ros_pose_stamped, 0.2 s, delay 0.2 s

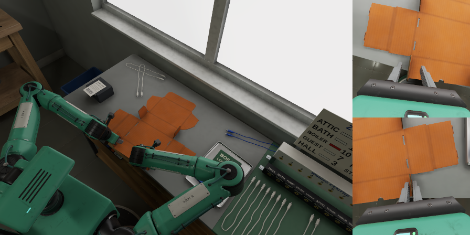R 441 -107 845, 38 -2 -92, -8 -100 -1, 10. L 460 124 846, 39 -5 -92, -9 -100 2, 50. Base. Camera 46 -413 1888, 54 26 -80, 47 -88 4
right_pose: {position: {x: 0.4414, y: -0.1071, z: 0.8450}, orientation: {x: 0.980, y: -0.042, z: 0.195, w: 0.001}}
right_gripper: {position: 0.0097}
left_pose: {position: {x: 0.4595, y: 0.1236, z: 0.8456}, orientation: {x: 0.979, y: -0.041, z: 0.199, w: 0.020}}
left_gripper: {position: 0.0504}
base: {forward: 0.0000, left: 0.0000, turn_left: 0.000}

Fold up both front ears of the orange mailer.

right_pose: {position: {x: 0.4471, y: -0.1076, z: 0.8453}, orientation: {x: 0.990, y: -0.043, z: 0.135, w: 0.013}}
right_gripper: {position: 0.0000}
left_pose: {position: {x: 0.4661, y: 0.1239, z: 0.8459}, orientation: {x: 0.989, y: -0.039, z: 0.142, w: 0.005}}
left_gripper: {position: 0.0000}
